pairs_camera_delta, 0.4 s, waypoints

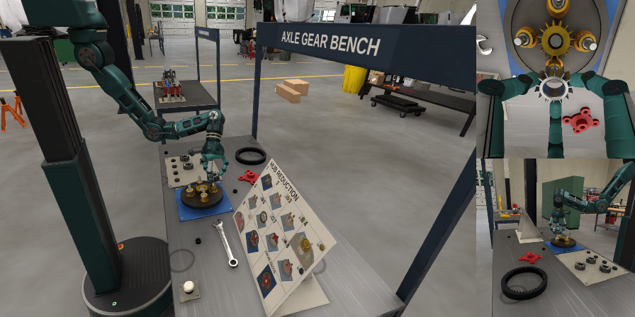R -107 67 1079, -2 88 48, 15 -47 87, 45, tips 0 -33 152, 25 15 151, -26 15 151. Base. Camera 708, 2 -87 -49

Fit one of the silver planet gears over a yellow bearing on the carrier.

position x=-2 y=+35 z=+19 rotation rx=+0.5 ry=-1.0 rz=-0.5 grip=-15 thumb thumb_x=+0 thumb_y=+16 thumb_z=-6 index index_x=-13 index_y=-12 index_z=-6 middle middle_x=+13 middle_y=-14 middle_z=-6 | base forward=+0 left=+0 turn_left=+0.0
